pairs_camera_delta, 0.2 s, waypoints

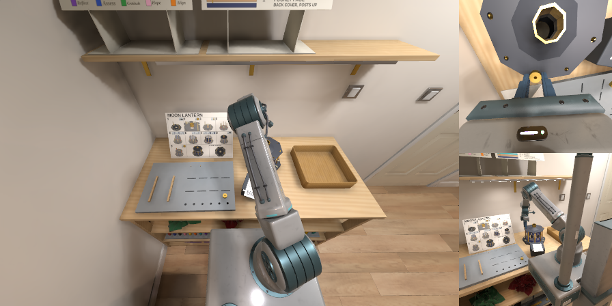R 135 -71 936, 0 66 75, -11 74 -66, 24. Base. Head -1 49. Camera 811, 0 -66 -75

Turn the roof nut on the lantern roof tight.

position x=-2 y=+0 z=+0 rotation rx=+0.0 ry=+16.8 rz=+19.2 grip=-7 | base forward=+0 left=+0 turn_left=+0.1 | head pan=+0.0 tilt=-0.1
